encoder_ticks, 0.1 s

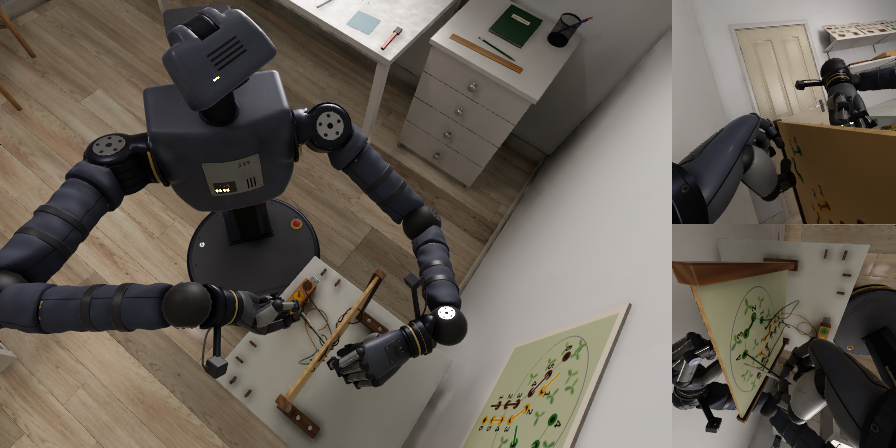R joints 104 36 -88 110 -66 50 -22, 463 72 1028, -2 99 -12, 12 -12 -99, 0, tips 18 36 107, 20 51 108, 6 43 69, -10 41 61, -21 40 55. L joints 57 37 -33 83 127 -67 -36, 563 105 1012, -14 -77 -62, -34 62 -70, 8, tips 17 -31 107, 18 -63 108, 6 -44 74, -10 -40 66, -21 -39 60. Torso joints 550. Base. Camera 645 14 1791, -40 20 -89, 28 96 9
3227,2457,1051,3301,1293,2622,1793,0,18,36,107,20,51,108,6,43,69,-10,41,61,-21,40,55,2697,2473,1678,2991,3497,1286,1633,8,17,-31,107,18,-63,108,6,-44,74,-10,-40,66,-21,-39,60,550,0,0,2048

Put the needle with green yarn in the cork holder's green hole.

3208,2528,1083,3369,1263,2536,1752,0,18,39,105,20,47,106,6,43,69,-10,42,60,-21,40,55,2655,2509,1704,3028,3512,1297,1631,8,17,-31,106,18,-64,108,6,-44,74,-10,-40,66,-21,-39,60,549,0,0,2048
